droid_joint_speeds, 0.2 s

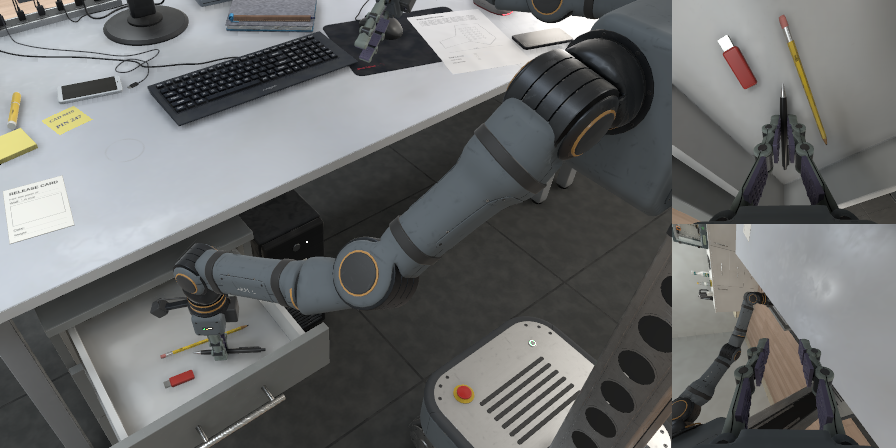R joints 71 -10 21 53 -102 -10, 609 66 396, -31 77 -56, 30 -48 -83, 40. L joints 10 41 51 44 -70 30, 396 560 26, 0 -1 -100, 84 -55 0, 7. Torso joints 570. Camera -239 753 974, 58 -42 -70, -59 -81 0

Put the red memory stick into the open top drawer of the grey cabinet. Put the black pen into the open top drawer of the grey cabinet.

[0.02, 0.00, -0.04, 0.00, 0.01, -0.01, 0.62, 0.03, -0.03, -0.07, -0.03, 0.04, -0.03, 0.74, 0.000]
